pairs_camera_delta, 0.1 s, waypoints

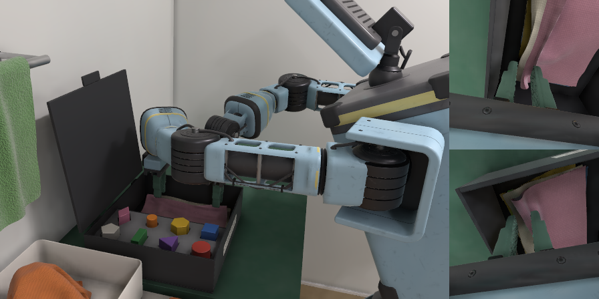R -20 142 1099, -7 92 40, -23 37 -90, 20. L -187 118 1134, -6 92 40, -22 38 -90, 20. Base. Camera 629, 6 -91 -40

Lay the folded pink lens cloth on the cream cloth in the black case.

R: position x=+1 y=-19 z=-8 rotation rx=-0.3 ry=-0.2 rz=-0.3 | L: position x=+0 y=-18 z=-9 rotation rx=-1.3 ry=-0.2 rz=+0.4 | base forward=+0 left=+0 turn_left=+0.0
